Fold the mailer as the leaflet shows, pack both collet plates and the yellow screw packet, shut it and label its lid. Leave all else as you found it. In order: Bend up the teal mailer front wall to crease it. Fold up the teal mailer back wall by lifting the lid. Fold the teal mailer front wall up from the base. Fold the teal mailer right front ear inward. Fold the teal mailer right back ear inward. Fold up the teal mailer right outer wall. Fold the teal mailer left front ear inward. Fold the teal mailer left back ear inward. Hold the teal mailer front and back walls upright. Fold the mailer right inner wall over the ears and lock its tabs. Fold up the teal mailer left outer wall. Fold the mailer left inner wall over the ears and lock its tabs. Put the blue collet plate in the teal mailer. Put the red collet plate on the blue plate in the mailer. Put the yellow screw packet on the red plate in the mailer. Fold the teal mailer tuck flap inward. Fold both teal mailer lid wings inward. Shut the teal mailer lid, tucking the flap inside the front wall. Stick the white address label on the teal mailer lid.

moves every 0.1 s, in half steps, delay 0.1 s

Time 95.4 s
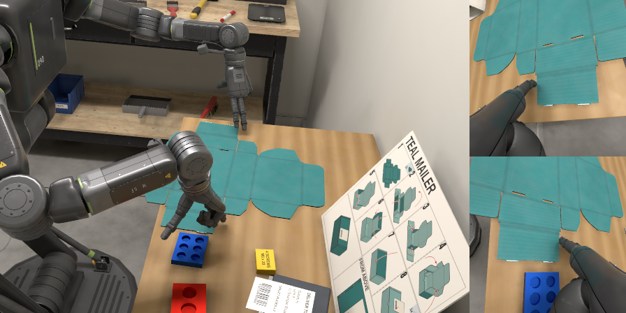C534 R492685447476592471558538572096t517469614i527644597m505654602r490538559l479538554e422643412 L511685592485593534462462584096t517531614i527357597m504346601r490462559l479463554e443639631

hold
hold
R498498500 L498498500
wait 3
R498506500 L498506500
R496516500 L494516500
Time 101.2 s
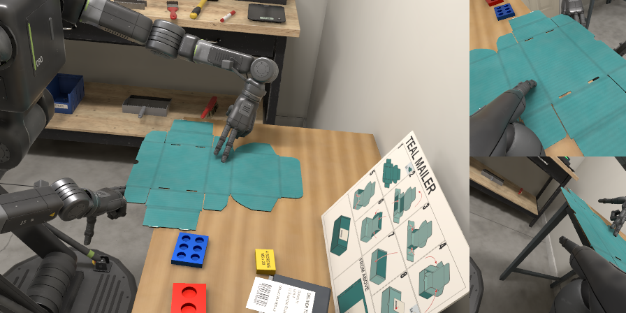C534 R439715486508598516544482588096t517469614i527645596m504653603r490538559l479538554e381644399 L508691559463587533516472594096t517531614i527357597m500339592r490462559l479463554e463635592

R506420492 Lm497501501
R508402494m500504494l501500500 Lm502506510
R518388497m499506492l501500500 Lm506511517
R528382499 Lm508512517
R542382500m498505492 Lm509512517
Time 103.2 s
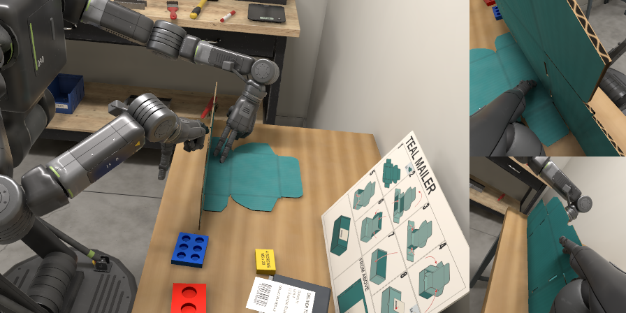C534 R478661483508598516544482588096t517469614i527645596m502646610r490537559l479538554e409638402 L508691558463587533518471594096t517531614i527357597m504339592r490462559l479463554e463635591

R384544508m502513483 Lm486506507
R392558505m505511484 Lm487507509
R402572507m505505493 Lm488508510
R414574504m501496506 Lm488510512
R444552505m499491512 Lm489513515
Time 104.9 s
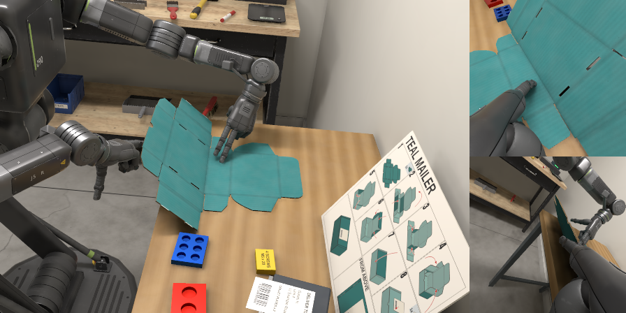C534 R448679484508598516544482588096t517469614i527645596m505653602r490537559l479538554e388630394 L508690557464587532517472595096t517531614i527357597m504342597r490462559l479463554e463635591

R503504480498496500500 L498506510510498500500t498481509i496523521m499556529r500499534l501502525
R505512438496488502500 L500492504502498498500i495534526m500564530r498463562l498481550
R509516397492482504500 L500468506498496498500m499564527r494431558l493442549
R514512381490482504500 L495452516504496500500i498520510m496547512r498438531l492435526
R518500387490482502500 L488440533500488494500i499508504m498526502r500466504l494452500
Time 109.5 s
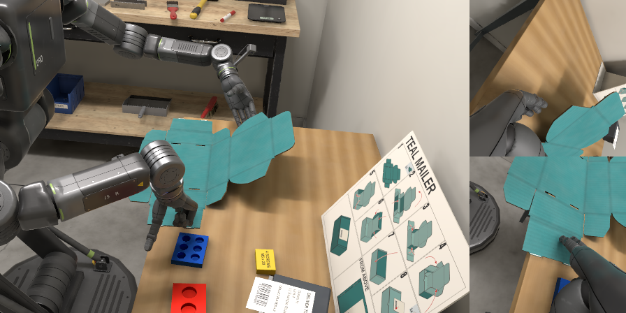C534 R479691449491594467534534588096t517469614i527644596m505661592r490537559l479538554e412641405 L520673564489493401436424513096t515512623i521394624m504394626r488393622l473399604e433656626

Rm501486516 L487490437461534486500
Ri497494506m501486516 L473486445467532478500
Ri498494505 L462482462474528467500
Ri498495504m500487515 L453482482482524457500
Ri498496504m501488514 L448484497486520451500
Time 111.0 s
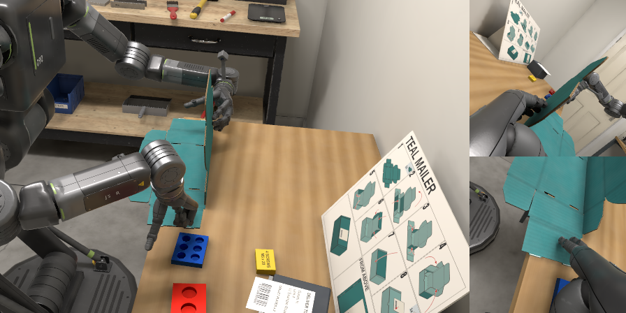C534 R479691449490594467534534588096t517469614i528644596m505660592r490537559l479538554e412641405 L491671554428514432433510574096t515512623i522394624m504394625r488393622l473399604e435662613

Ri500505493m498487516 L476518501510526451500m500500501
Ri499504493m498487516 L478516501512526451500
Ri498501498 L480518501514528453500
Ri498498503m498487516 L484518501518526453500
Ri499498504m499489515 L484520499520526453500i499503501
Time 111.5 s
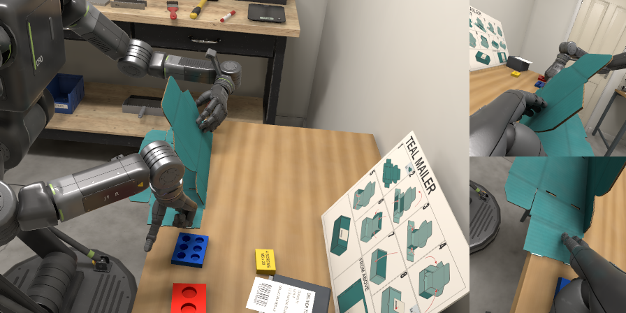C534 R479691448491594467534534588096t517469614i527649590m504662589r490537559l479538554e412641405 L485677555429552453462527588096t515512623i521395624m504393625r488393622l473399604e437660614

Ri500499502m500490514 L484520499522524453500i499505502
Ri501499501m501492512 L484522497524524453500i499506502m500501500
R494524498i501497503m502492512 L486520499522520459500i500507502
Ri501498503m503492512 L490516498515512475500m500502501
Ri501500500 L496510500506502498500i500506501
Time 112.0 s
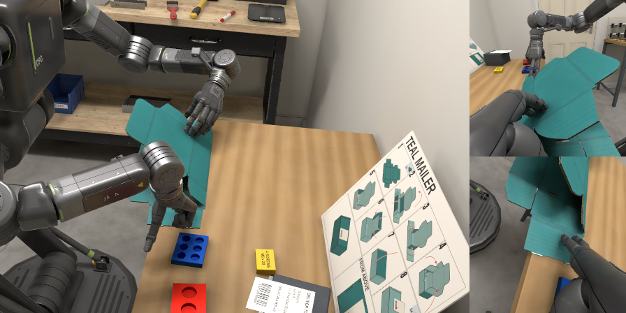C534 R479691448490594467534535587096t517469614i527648591m504663588r490537559l479538554e412641405 L482682555448582475487521597096t515512623i521398625m505392624r488393622l473399604e436659618

Ri501502497m503492513 L506502502493490524500i500506502m499503502
L514494503482482545500i500506502
Ri500501498m502489515 L520486503477476555500i500506501m499503501
Ri499500500m501488517 L524480503477474557500m500501500
Ri498499501 L526478503481472557500i500502500m500499499
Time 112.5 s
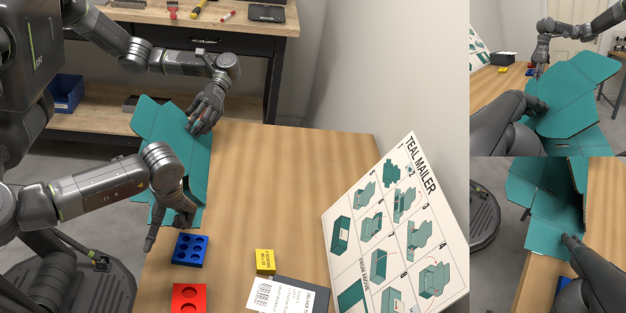C534 R479692448490594467534535587096t517469614i528649589m505664587r490537559l479538554e412641405 L483679555434563460470526592096t515512623i521404627m504395626r488393622l472398604e437660614

Rm500488517 L528480503483472557500e500506492
Ri498500500m499488517 L528482501485470557500i500501501e494508496
Ri498501498m499487517 L530482501487470557500i500501500
Ri499503496 L534482498491470559500i500501500
L536484500495470558500i500499499
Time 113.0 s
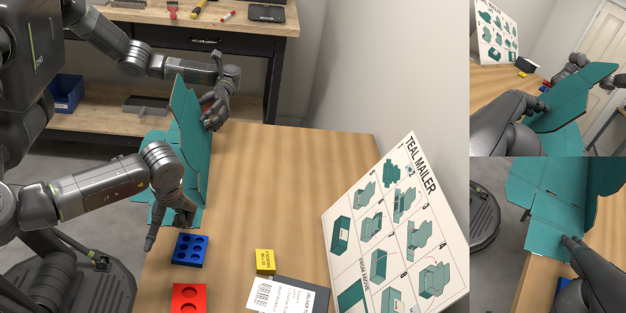C534 R479691448490594467534534587096t517469614i527648591m504663588r490537559l479538554e412641405 L488673554425527439442519579096t515512623i521404627m504394625r488393622l472398604e436662613

Ri501503494m501487517 L540484502499472558500
Ri502501498m502487517 L544486508501470558500i500499500
Ri501498504 L547488514503470558500i500501501
Ri500497504m502487517 L543492528507464552500i500494499
Ri500497505m502487517 L529494553510458536500i500493498
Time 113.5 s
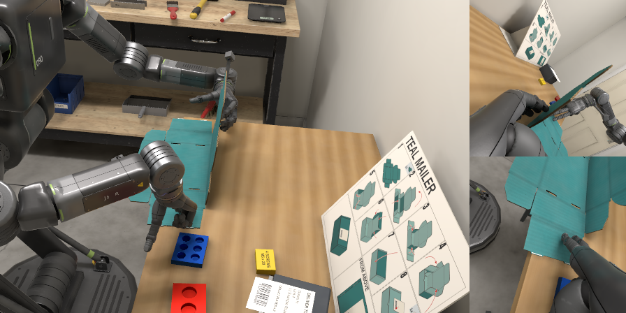C534 R479691448491594467534535588096t517469614i527649590m504663588r490537559l479538554e412641405 L498668554438493422423487562096t515512623i521402626m504394625r488393622l472398603e433663614

Ri499493508 L514496575513452521500i500493498e424502576
Ri499490512m502488516 L504498586514452509500e412496582
Ri499488513 L500498576514458505500e423490568
Ri499487513m501489514 L502498548508472502500e450494541
Ri499486513 L503498518e479496515
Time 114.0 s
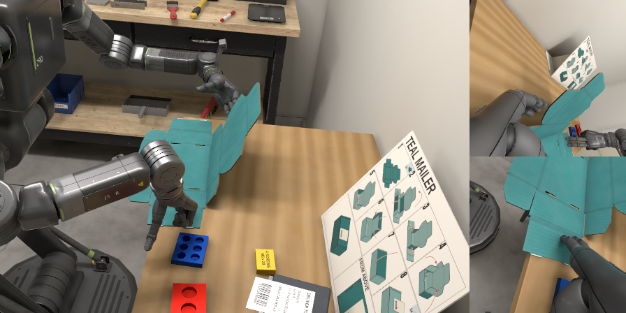C534 R479691449491594467534534587096t517469614i527645595m504661591r490537559l479538554e412641405 L502667571474494404410467527096t515512623i521394624m504394625r488393622l472398603e415663632

Ri499487513m501491512 Le498500502
Ri500489511m502494509
Ri500491510m502495508
Ri500491509m502495508
Rm502495508
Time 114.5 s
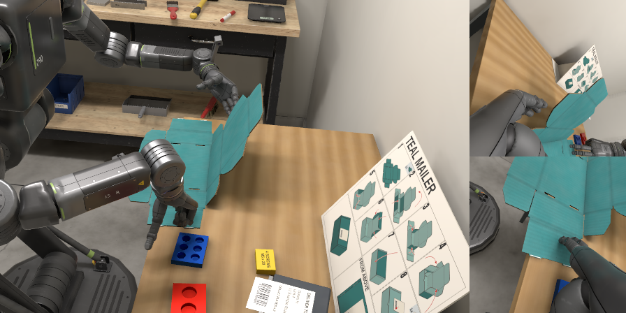C534 R479691449490594467534534588096t517469614i527643597m504661592r490537559l479538554e412642405 L503667572476494403409467524096t515512623i521395624m504394625r488393622l472398603e414663632

Rm502493510 L502502496
Ri500491509m502490514
Rm502487516
Rm501487517
hold
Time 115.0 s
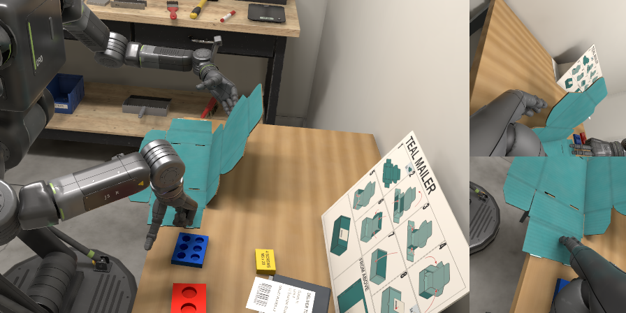C534 R479691449491594467534534588096t517469614i527643597m505660593r490537559l479538554e412641405 L502667571476494403409467525096t515512623i521395624m504394625r488393622l472398603e414663632

Rm501487516
Rm501487516 L502500498498498502500
Ri499493507m501487516 L500502500496496502500
Ri499494506 L492504506504506490500
Rm500487516 L481506517519522471500
Ri499495505 L473506525530536454500
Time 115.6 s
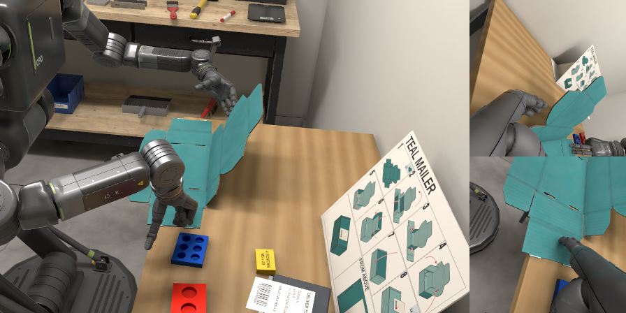C534 R479691449491594468534534588096t517469614i526643597m504660593r490537559l479538554e412641405 L500668573472499404408473528096t515512623i521395624m504394625r488393622l472398603e414663632

Ri500496504 L471506529534540450500
L471506529534540450500
Ri501497504m502487516 L471504529534540450500
Ri501497504 L473502527534540452500
L475500525536542452500
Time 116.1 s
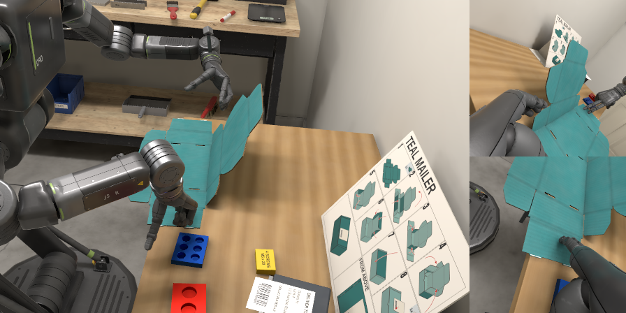C534 R479691449491594467534534588096t517469614i527644597m504661593r490537559l479538554e412641405 L492670580452535420414497550096t515512623i521395624m504394625r488393622l472398603e418658635

L477500521536542452500
L481500513534542450500
Ri500497502 L484500499534540450500
Ri500499501 L489502485534540450500
Ri500499500 L493502470534540450500
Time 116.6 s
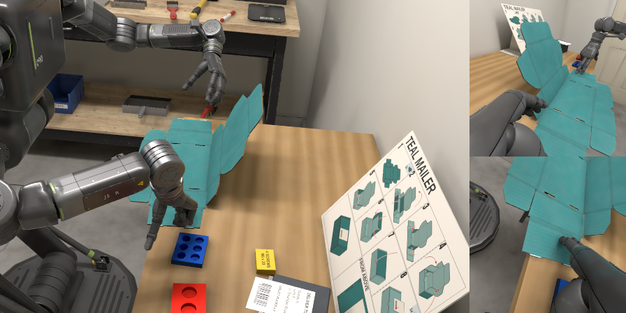C534 R479691449491594467534534588096t517469614i527644596m505661592r490537559l479538554e412641405 L487672584454577456440510579096t515512623i521395624m504394625r488393622l472398603e422651639

Ri500498502 L496506460534540452500
Ri500497503 L498506452534540452500
Ri499496505m501487517 L499506448534540450500
Ri499495506 L497504446534540450500
Ri499495507m500487517 L495502444532540450500
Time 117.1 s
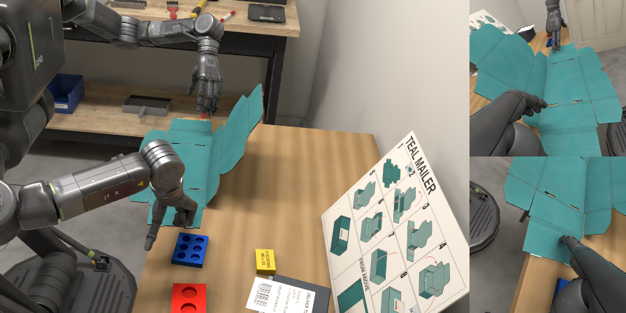C534 R479691449491594467534534588096t517469614i527644596m504661592r490537559l479538554e412641405 L486674575482598492473502596096t515512623i521395624m504394625r488393622l472398603e427650637

L495504434532540452500
L496510422532538452500
Ri500495505m501487516 L499520406526530463500
Ri501501499 L503532394515518477500
Ri502504493m502487516 L505542402506508492500
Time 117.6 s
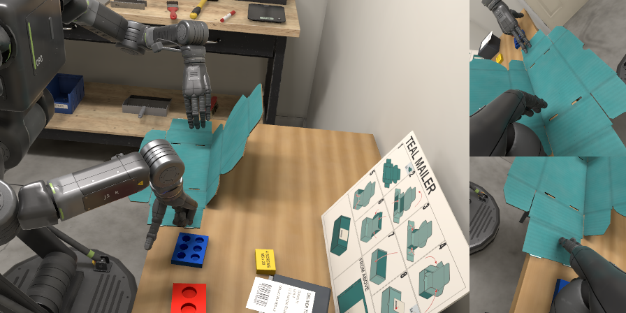C534 R479691449491594468534533588096t517469614i526643598m504659594r490537559l479538554e412641405 L486678557516598515497485599096t515512623i521395624m504394625r488393622l472398603e435653628

Rm502489514 L506548422
Ri502505493m502489514 L505552448
Ri501505493 L503554470
R496514496485500511500i500505493m501489514 L503546486
R504494500496500504500i499498502 L502536496
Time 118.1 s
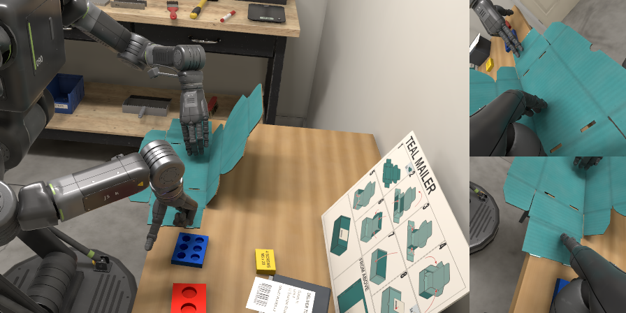C534 R479691449491594468534533588096t517469614i529649589m505660593r490537559l479538554e412641405 L487688545517597516498484599096t515512623i521395624m504394625r488393622l472398603e436658619

R500476500498500502500i499496506 L502524498
R486464497496502502500m500495507 L500526502502500500500
R450468500498502502500m498506492 L500528504i501499500m500497501
R414482506506504498500i500499500m498506493
R388500509512506495500m499506493 Li501498499m500496501
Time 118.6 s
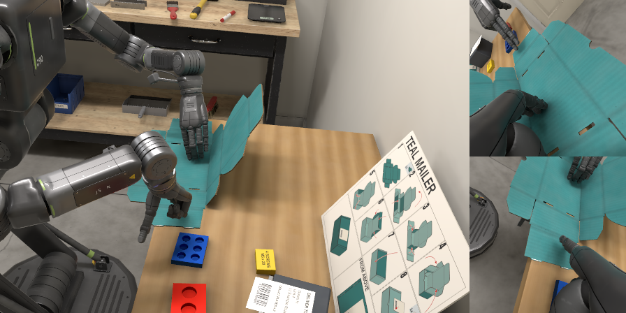C534 R474685449492595471535530589096t517469614i527646595m505651605r490537559l479538554e409639402 L487691544519598512499488599096t515512623i521396625m504396625r488393622l472398603e434659620

R378504512516506493500i499498502m500504495e391410443 Li501497499m499495501
R379510518520506493500 Lm499494501
R383518526522506493500m500501498 Lm499493501
R392530539524508493500 Li501495498m500492500
R400540551528510491500 Li501497499
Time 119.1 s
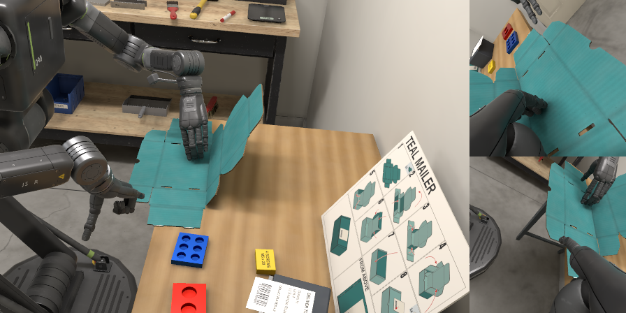C534 R443689455498599486542513590096t517469614i526643597m504654602r490537559l479538554e383612389 L487691544519598511498489599096t515512623i521394624m504397625r488393622l472397603e434659620

R415550564529510489500m500503497 Lm500491500
R430558574529508489500 Lm500490500
R456566584528506491500m500502497
R484572591524506491500m500498502 Lm499489500
R507576592520506493500 Li500501500m499488500
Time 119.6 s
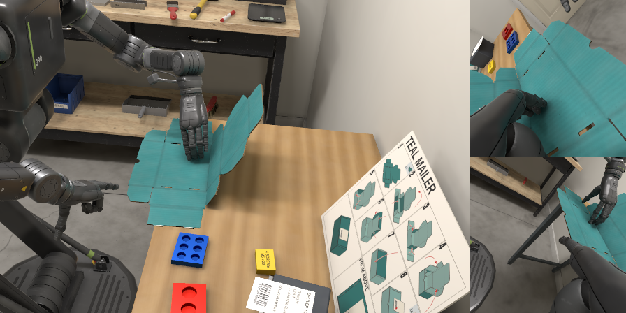C534 R428703474506599509548490587096t517469614i526643597m504655600r490537559l479538554e380619391 L487691544519597511498489599096t515512623i522392623m504397625r488393622l472397603e434659620

R514574589518506493500
R526558579514504493500 Lm499487500
R537538562508504496500 Li500501501m499486500
R550518546504502498500
R554504533 Lm499485499
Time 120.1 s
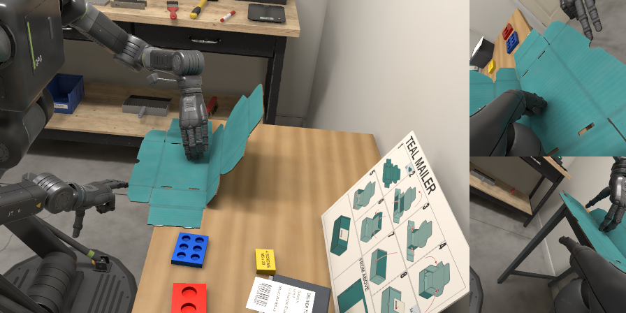C534 R434715491511598518551479584096t517469614i526643597m504653602r490537559l479538554e378646401 L487690544520597511498489599096t515512623i522393624m504396626r488393622l472397603e434659620

R543498520
L502526502m499485498
Lm500486498
Rl501500500
Li499501500
Lm501488498
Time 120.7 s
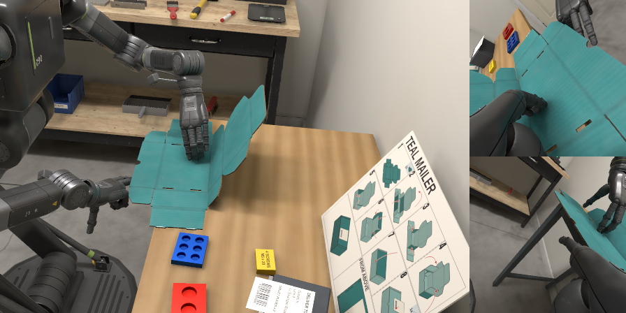C534 R439715494511598518550479584096t517469614i526643597m504653602r490537559l479538554e382649403 L487691544520597510498490599096t515512623i521394624m503392625r488393622l472397603e434659620

Lm502489498
R504500496
R504502496
Li500501501m502490499
hold
Lm502491499
hold
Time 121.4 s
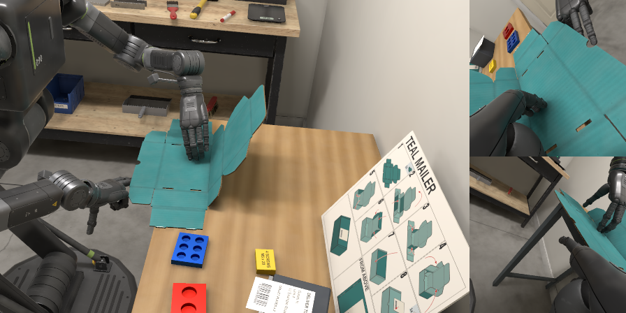C534 R439715494511598518550479584096t517469614i526643597m504653602r490537559l479538554e382649403 L487691544520597511498490599096t515512623i521394624m503392625r488393622l472397603e434659620

R502494498 Li501501500m503491499
R500476494
R498458492502502500500 Lm503492500
R500446492502504500500 Li500503501
R504444498502504500500m500501499 Li500504501
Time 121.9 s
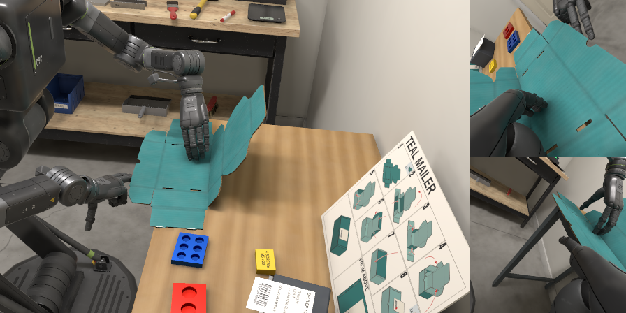C534 R438709492511598518551479583096t517469614i526643597m505652604r490537559l479538554e381646401 L487691544520597510498490599096t515512623i521394624m504392625r488393622l472397603e434659620

R514442501502506498500m499503497 Li500505501
R522444505502508498500m497506493 Li500506502
R530450505504508498500m496506491 Li500507502m503492499
R538456506504508498500m494505492 Li500508502
R548466506504510498500m494505492 Li500509502
